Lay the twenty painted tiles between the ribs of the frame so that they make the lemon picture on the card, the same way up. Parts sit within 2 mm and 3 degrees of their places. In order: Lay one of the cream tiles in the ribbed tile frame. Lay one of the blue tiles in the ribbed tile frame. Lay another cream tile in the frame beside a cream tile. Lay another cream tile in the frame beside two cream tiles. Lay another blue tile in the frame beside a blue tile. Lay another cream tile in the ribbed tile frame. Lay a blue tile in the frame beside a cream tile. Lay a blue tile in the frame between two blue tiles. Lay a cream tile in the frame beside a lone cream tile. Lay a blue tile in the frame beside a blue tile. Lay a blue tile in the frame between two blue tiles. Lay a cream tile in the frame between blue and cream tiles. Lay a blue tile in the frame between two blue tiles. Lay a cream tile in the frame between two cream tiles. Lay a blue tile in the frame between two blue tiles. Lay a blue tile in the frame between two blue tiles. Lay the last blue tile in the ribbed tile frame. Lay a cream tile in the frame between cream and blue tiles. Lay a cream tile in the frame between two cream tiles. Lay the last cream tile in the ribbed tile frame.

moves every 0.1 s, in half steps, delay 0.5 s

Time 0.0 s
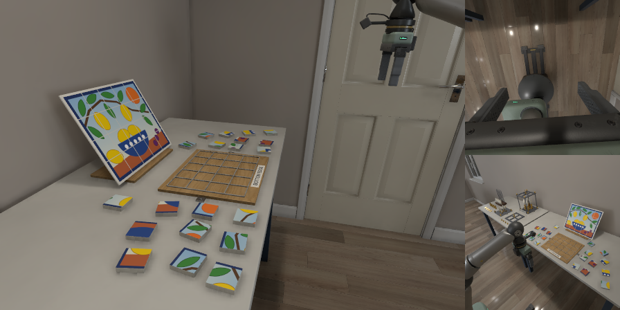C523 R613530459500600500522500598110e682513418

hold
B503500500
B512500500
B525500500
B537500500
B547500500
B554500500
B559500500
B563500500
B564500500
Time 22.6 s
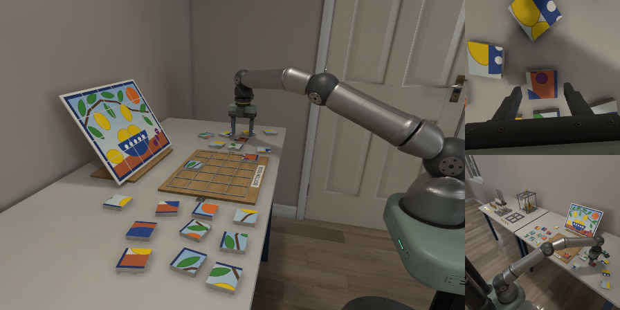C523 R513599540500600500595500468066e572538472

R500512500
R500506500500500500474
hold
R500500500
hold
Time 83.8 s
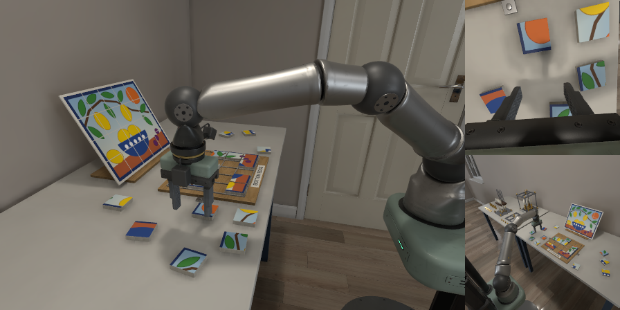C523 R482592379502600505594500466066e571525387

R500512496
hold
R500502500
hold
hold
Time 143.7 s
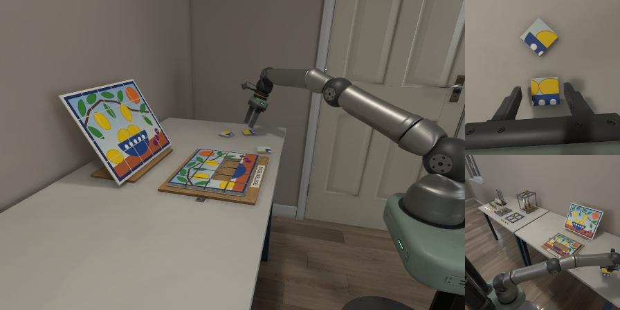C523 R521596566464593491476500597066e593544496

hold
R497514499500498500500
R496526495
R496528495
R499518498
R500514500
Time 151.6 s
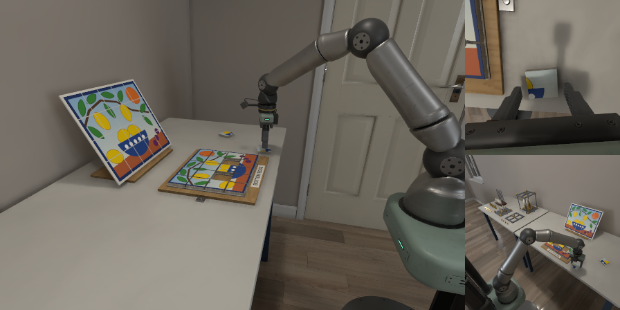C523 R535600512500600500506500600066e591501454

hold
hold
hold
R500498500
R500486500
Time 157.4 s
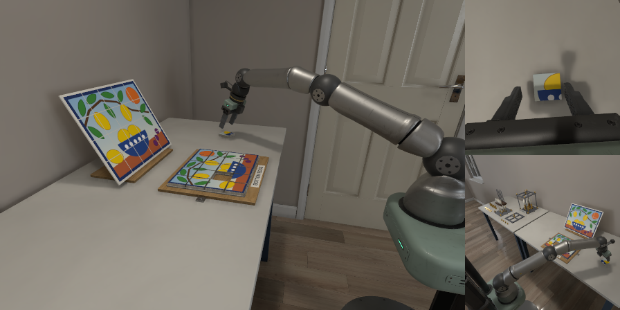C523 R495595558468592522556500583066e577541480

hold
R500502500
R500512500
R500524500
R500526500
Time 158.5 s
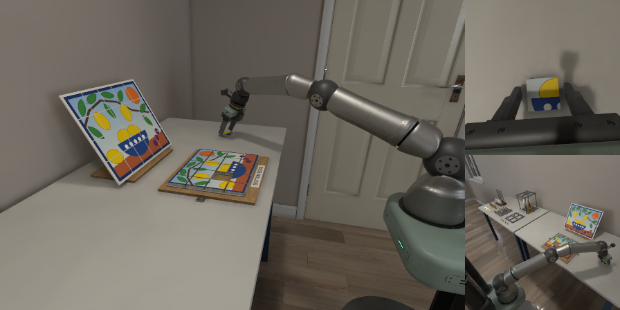C523 R495603560466591523556500583066e577544481

R500498500
R500486500
R500472500
R501456491
R501448476500498500500
R500452444500494500500
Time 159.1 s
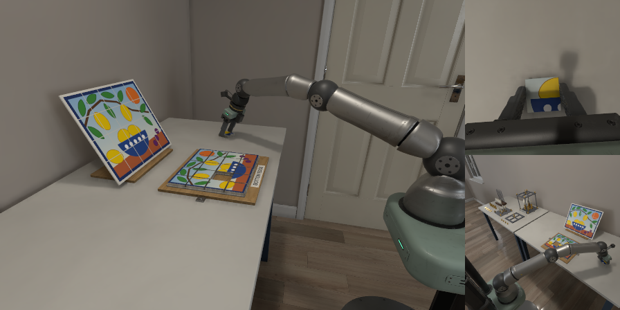C523 R495604560466591523556500583053e577544481

R500466416500492500500e503402429
R500480390500490500500
R501494376499488498500
R501500367499488498500
R500502364499488498500
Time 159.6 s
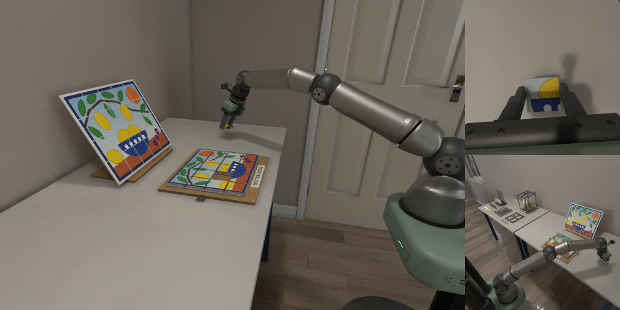C523 R495594556466591523555500583053e577539479

R500500366499488498500
R499500366500486500500
R499500366500486500500
R501500367499488498500
R501500367499488498500
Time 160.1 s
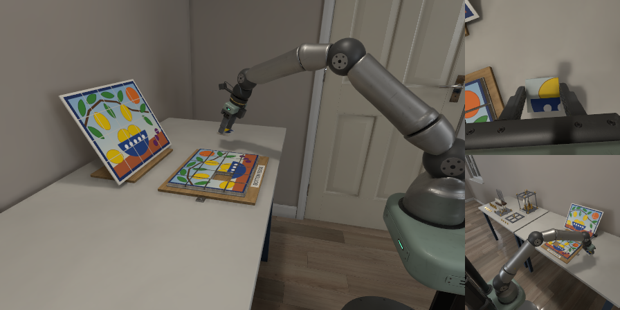C523 R495591524464591519546500589053e581513458

R499500368498488501500
R499500366498488501500
R498504371499488498500
R500510385499488498500
R499516405500490500500
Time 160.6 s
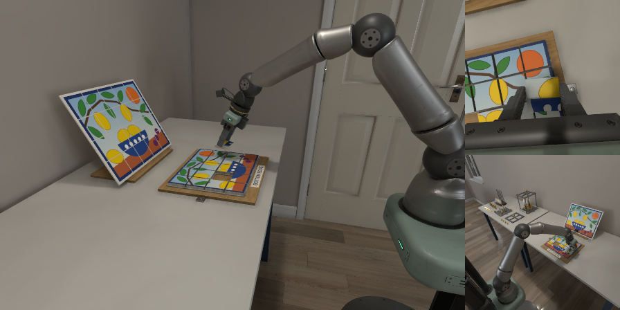C523 R495591487462591515535499594053e587499439

R500522437500494500500
R501526465500496500500
R499520487
R500510496
hold
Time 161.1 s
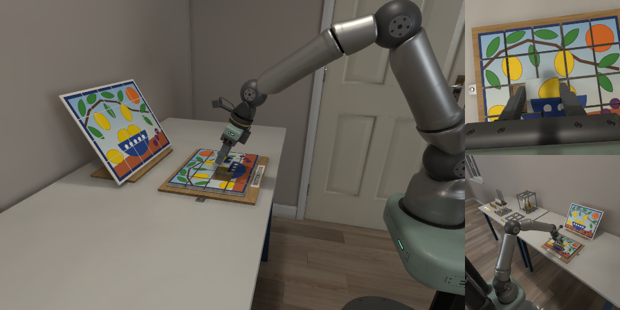C523 R494592453461591510524500597053e592494425

R501502502
hold
hold
R500506500
R500512500
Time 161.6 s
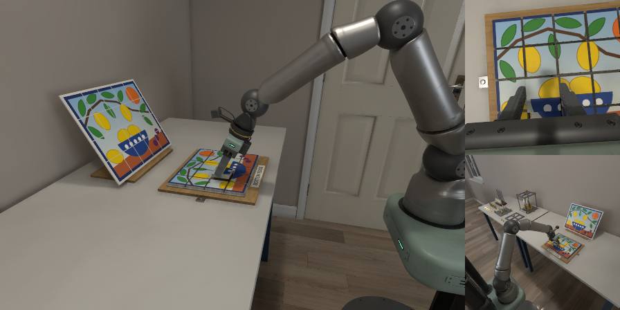C523 R494597446460591509522500598053e591494421

R500514500
R500510500
R500506500
R500504500500500500510
R500502500500500500507
R500496500
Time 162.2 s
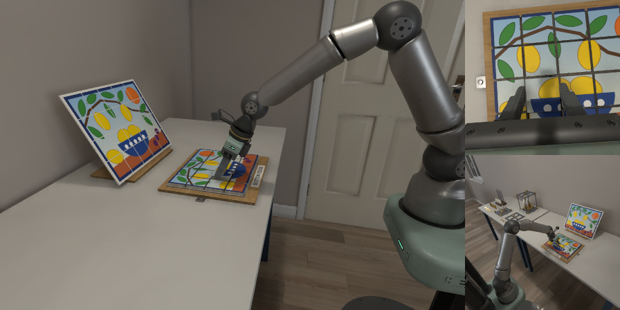C523 R494599446460591509522500598053e591495421

R500482500e507494491
R501464502500500500540
R504438505498500494540
R508418514497500488540
R518408527494500476512
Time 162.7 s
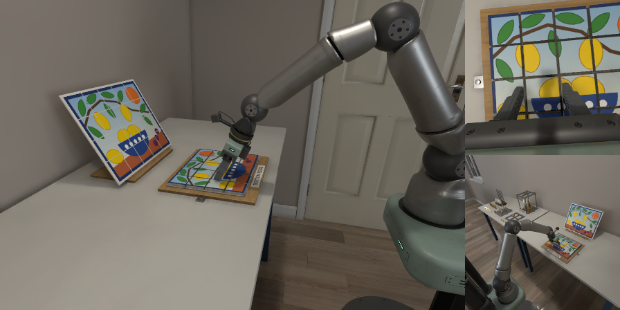C523 R494600446460591509522500598060e590495421

R527412539492500464500
R530424546491500458500
R529444544491500458500
R523470534493500468500
R512490519495500483500
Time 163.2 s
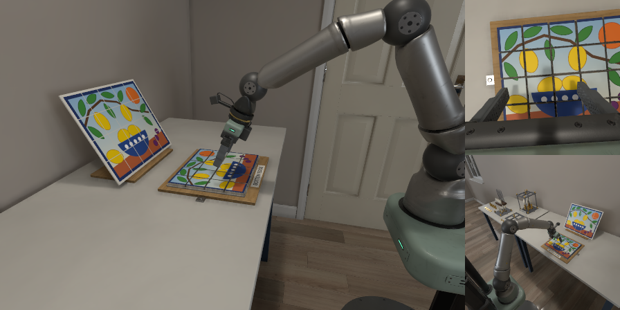C523 R496585448466594507522500598110e594492421

R505500507499500492500
R502502504
hold
hold
hold
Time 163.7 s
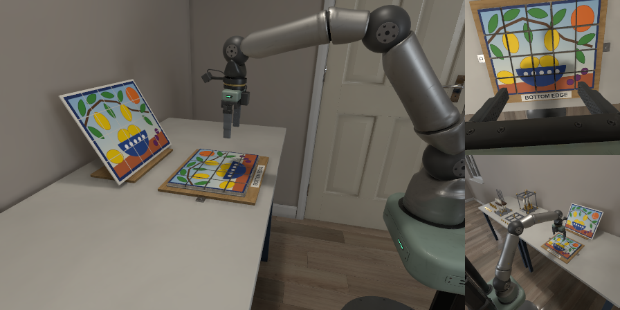C523 R503569459498600500522500598110e588496427

hold
hold
hold
hold
hold
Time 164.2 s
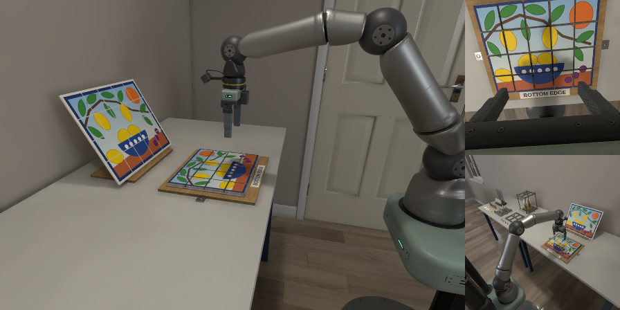C523 R503569459500600500522500598110e587498428

hold
hold
hold
hold
hold
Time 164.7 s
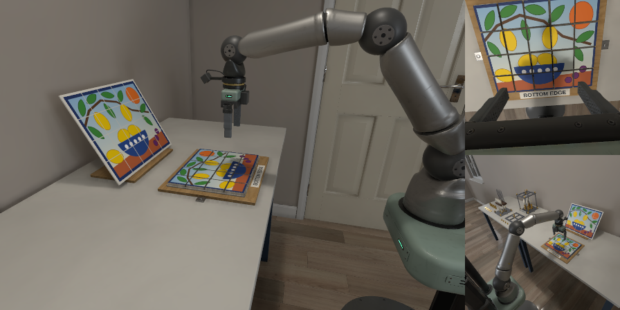C523 R503569459500600500522500598110e587498428

done
